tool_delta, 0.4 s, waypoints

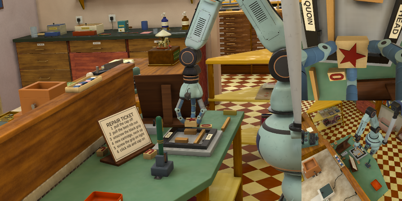R 121 562 1726, -3 100 -2, -73 -1 69, 48, tips 0 -33 146, 30 18 146, -25 15 145. Base. Camera 650, -2 26 96, 100 8 0

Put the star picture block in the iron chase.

R529499515503502511486t500508497i491489495m503499499 B500499500
